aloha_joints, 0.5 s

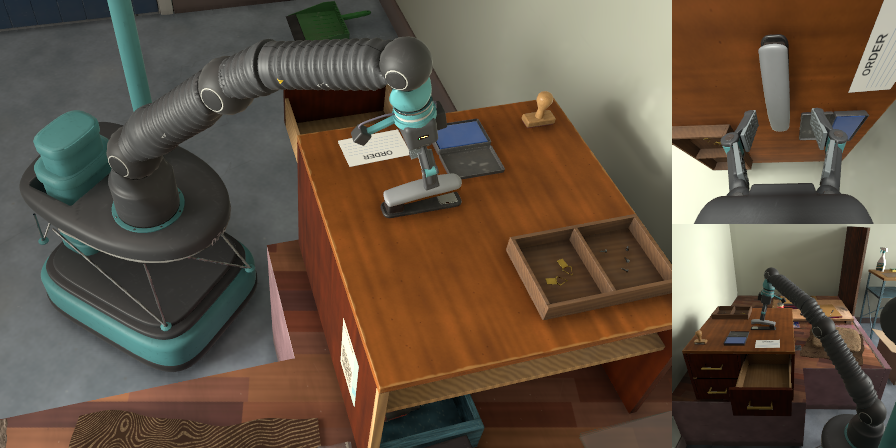R joints -1 38 30 10 101 -41, 728 50 850, 18 17 -97, -70 71 0, 68. Torso joints 130. Camera 1029 -808 1717, -32 58 -75, 86 51 3
[-0.016, 0.659, 0.528, 0.171, 1.770, -0.714, 0.71, 0.130]

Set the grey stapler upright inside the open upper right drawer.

[-0.030, 0.621, 0.690, 0.131, 1.684, -0.725, 0.71, 0.130]
